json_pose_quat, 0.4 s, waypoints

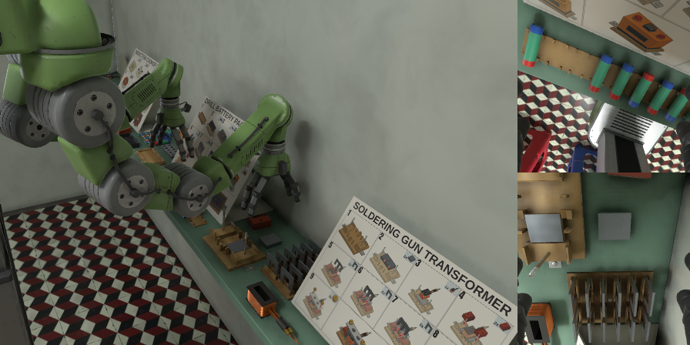R 561 -56 155, 1 -4 -100, 100 4 1, 126, tips 18 -74 147, 18 74 147, -18 73 147, -18 -74 147. L 440 371 150, 0 0 -100, 39 -92 0, 126, tips 18 74 147, 18 -74 147, -18 -74 147, -18 74 147. Base. Camera -22 -911 787, 47 75 -47, 86 -51 6
{"right": {"position": [0.561, -0.056, 0.155], "rotation": [0.020, 0.694, 0.719, -0.010], "gripper": 0.126, "thumb": [0.018, -0.074, 0.147], "index": [0.018, 0.074, 0.147], "middle": [-0.018, 0.073, 0.147], "ring": [-0.018, -0.074, 0.147]}, "left": {"position": [0.440, 0.371, 0.150], "rotation": [0.000, 0.980, 0.198, 0.000], "gripper": 0.126, "thumb": [0.018, 0.074, 0.147], "index": [0.018, -0.074, 0.147], "middle": [-0.018, -0.074, 0.147], "ring": [-0.018, 0.074, 0.147]}, "base": [0.000, 0.000, 0.000]}

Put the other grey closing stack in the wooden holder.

{"right": {"position": [0.562, -0.054, 0.146], "rotation": [0.018, 0.649, 0.761, -0.012], "gripper": 0.106, "thumb": [0.018, -0.060, 0.147], "index": [0.018, 0.060, 0.147], "middle": [-0.018, 0.060, 0.147], "ring": [-0.018, -0.060, 0.147]}, "left": {"position": [0.439, 0.371, 0.150]}}
